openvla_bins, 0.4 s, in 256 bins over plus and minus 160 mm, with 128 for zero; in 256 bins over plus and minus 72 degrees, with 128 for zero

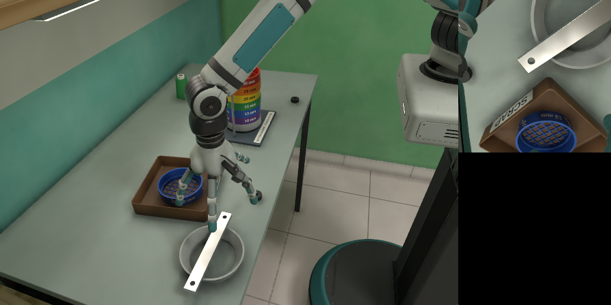R -29 92 773, 6 78 62, -94 -17 31, 158, tips 0 -90 146, 113 -36 129, 53 73 147, -53 73 147, -113 -37 129. Camera 671, -6 -79 -61

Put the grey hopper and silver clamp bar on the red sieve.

119 184 94 128 128 128 254 128 128 128 128 128 128 128 128 128 128 128 128 128 128 128
